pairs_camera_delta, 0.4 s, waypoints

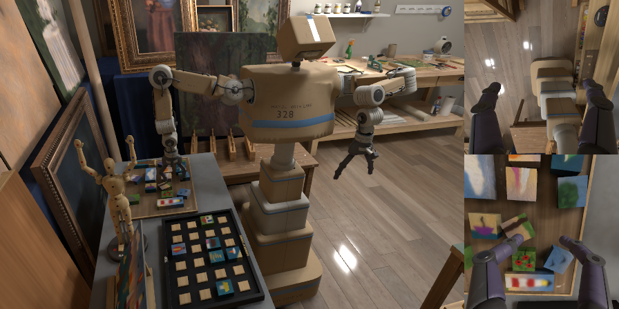R -285 114 1445, -5 78 62, 98 -9 18, 56, tips 0 -37 146, 0 36 147. L 464 73 1130, -2 86 51, -97 11 -23, 126, tips 0 75 146, 0 -74 147. Base. Camera 1648, 2 -86 -50

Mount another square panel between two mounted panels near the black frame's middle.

R: position x=-56 y=-27 z=+73 rotation rx=+2.2 ry=+0.4 rz=+1.1 grip=+1 thumb thumb_x=+0 thumb_y=+1 thumb_z=+0 index index_x=+0 index_y=+0 index_z=+0 | L: position x=+0 y=+0 z=+0 rotation rx=+0.1 ry=+0.0 rz=+0.0 | base forward=+0 left=+0 turn_left=+0.0
